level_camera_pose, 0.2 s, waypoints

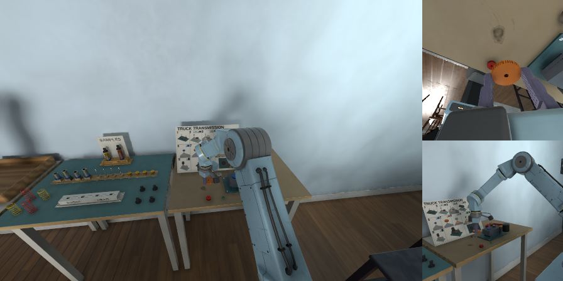R -28 585 573, -1 100 0, 68 0 73, 45. Camera 1489, 0 51 86, 100 0 0
R493646393499600500568500573045

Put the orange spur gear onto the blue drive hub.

R506641399500600500568500573035
